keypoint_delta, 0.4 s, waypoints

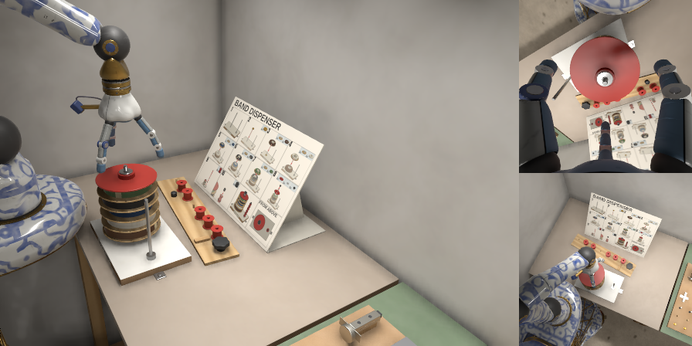R -302 442 937, 0 100 0, 37 0 93, 142, tips 0 -82 147, 71 41 147, -71 41 147. Base. Camera 676, 2 46 89, 100 -4 0

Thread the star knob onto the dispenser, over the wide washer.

R557503487521501521478501480t500517500i484491500m516491499
